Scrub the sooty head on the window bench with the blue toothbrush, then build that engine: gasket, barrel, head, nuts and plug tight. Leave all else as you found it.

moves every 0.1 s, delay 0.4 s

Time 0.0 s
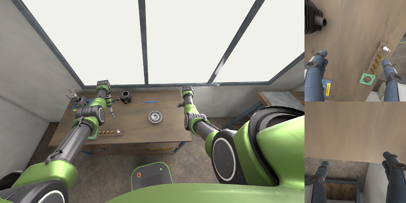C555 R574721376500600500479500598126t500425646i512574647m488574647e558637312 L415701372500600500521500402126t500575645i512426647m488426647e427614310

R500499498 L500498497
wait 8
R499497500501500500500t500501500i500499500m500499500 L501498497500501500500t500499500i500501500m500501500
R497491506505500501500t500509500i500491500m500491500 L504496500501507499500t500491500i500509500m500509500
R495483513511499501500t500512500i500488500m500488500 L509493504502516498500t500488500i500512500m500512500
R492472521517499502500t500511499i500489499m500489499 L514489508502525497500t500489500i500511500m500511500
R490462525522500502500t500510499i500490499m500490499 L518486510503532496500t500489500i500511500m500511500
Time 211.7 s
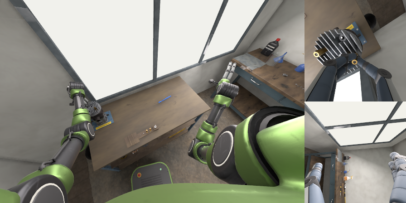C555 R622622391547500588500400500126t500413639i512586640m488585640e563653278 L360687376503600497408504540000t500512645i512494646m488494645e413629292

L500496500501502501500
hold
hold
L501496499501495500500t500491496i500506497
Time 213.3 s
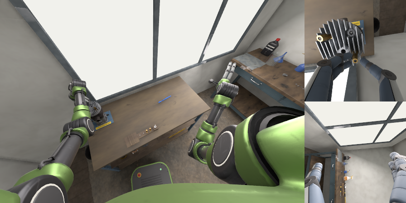C555 R622622391547500588500400500126t500413639i512586640m488585640e562653278 L360686376497600508409501459022t500521645i512481647m488483646e412621300

L501497496514435492500
L501497497513435490500
L501498497511435488500
L501498498510436486500
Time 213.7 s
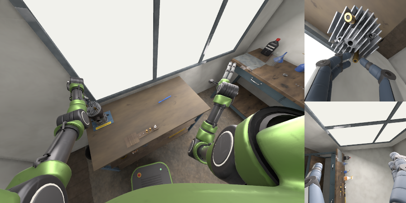C555 R622622391547500588500400500126t500413639i512586640m488585640e562653278 L360686376490597521476518405020t500519645i512482647m488482646e408614304

L501499498508436485500
L501499499506435484500
L501499500503435483500
L501500500501435483500
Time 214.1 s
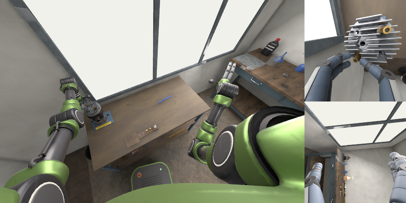C555 R622622391547500588500400500126t500413639i512586640m488585640e562653278 L360685375485596524553528420020t500519645i512482647m488482646e403612302

L500500500500435483500
L500501500499434485500
L500500500498434486500
L501501499497434488500
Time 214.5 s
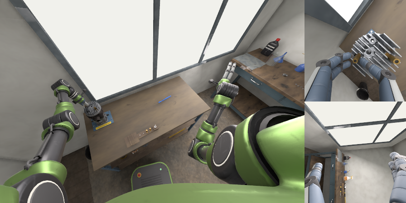C555 R622622391547500588500400500126t500413639i512586640m488585640e562653279 L360686376488598517598515484020t500519645i512482647m488482646e398612299

L501501499497434490500
L501501500497433492500
L500500500498433494500
L500499500499433496500
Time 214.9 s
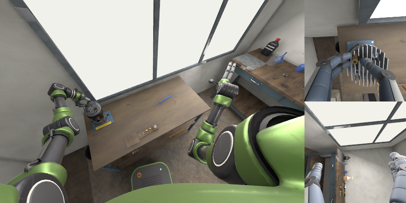C555 R622622391547500588500400500126t500413639i512586640m488585640e563653279 L360686376494600506580501560020t500519645i512482647m488482646e399620293

L500499499499436498500
L501499500500450499500
L501500500500467500500
L500501499500483500500
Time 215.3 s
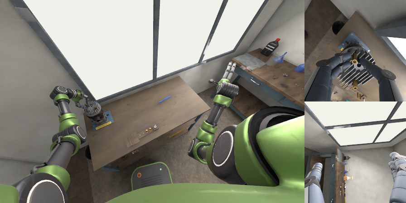C555 R622622391547500588500400500126t500413639i512586640m488585640e562653279 L360687376499600500522500598020t500519645i512482647m488482646e405630287

L500500499
hold
hold
hold
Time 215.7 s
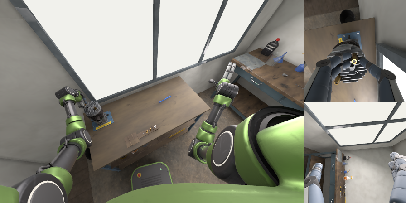C555 R622622391547500588500400500126t500413639i512586640m488585640e562653279 L360687377500600500473500596020t500519645i512482647m488482646e410633286

L501499499500503500500t500496500i500505500m500505500
L501499499500506500500
L500499499500508500500t500496500i500505500m500505500
L500499499501512500500t500496500i500505500m500505500
L501499498501528501500t500496500i500505500m500505500
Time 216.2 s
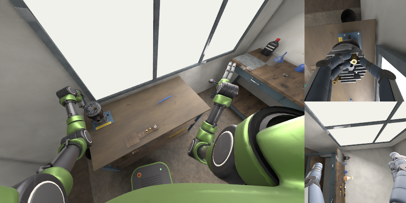C555 R622622391547500588500400500126t500413639i512586640m488585640e562653279 L360687377500600499473500596018t500518645i512483647m488483647e410633286

L501499498501547501500t500496500i500505500m500505500
L501499498502561502500t500498500i500499500m500505500
L501499498503566503500t500501500m500505500
L502499498504567505500t500495498i500504498m500503498
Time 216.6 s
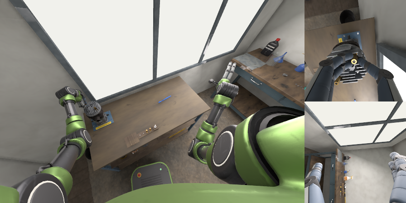C555 R622622391547500588500400500126t500413639i512586640m488585640e562653279 L360687377500600500484500599008t500514645i512488647m488489647e409632286

L501498498504567507500t500490496i500509497m500505497
L501498498504567509500t500486494i500512496m500507496
L501498497504567511500i500510496m500508496
L501498497503566513500
